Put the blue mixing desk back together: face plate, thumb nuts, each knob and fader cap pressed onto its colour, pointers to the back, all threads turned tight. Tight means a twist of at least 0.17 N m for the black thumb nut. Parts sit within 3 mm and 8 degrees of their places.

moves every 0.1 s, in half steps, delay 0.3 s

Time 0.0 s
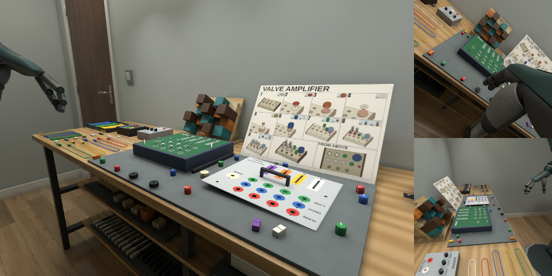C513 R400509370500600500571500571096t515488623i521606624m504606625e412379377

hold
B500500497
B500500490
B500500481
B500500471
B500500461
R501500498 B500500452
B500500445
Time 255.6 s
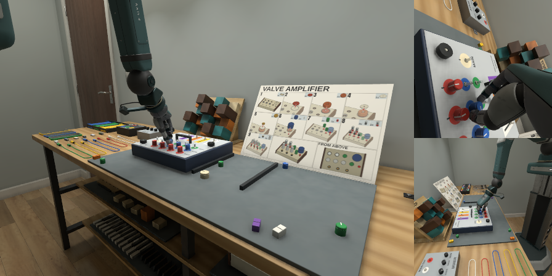C513 R464544439527596501507497600009t515529624i516562625m507545563e442409387

R502498504488512516500t499499500i500502500m500500505
R503496506476524530500m500500503
R503494506468532535500m499500502
R503494506466534534500m499500502
R504494509467536532500
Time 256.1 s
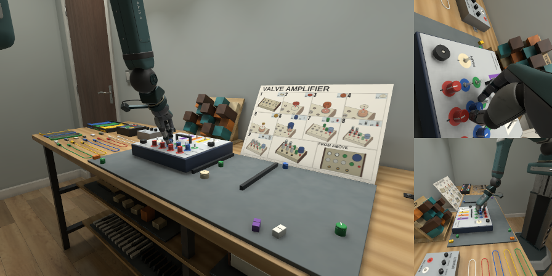C513 R464544439516598491516507598011t515529624i515565625m507543570e442408386

R502496508468534527500m500500502
R500498500479522516500m500500502
R501498494493508505500m500500502
R505498491499502502500m500501502
R509500493500502500500
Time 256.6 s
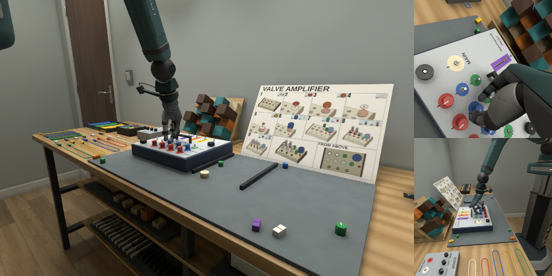C513 R463543440485593465537538585011t515528624i515566625m506543572e444410386

R510502494500502500500
R511500493500502500500
R509500493
R506500494
hold
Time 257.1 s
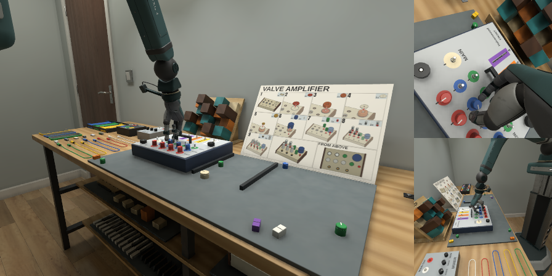C513 R465543438483592464539539583011t515528624i515566625m506544574e445410386

hold
hold
R502500501500502500500
R505500503
R503500506500500500500
R497500510500498500500
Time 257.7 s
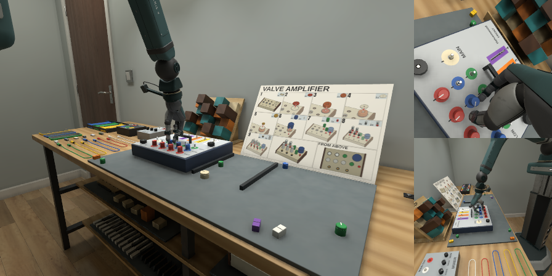C513 R466543437483592465540539583011t515528624i515566625m506544574e446410385

R490500508
R490500506500498500500
R493500500
R496498495
R501498491
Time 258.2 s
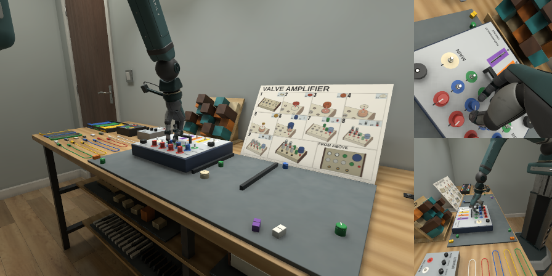C513 R465543439483592464539539583011t515528624i515566625m506544574e445411386

R507500492
R506500494500502500500
R505500496
R502500497
hold
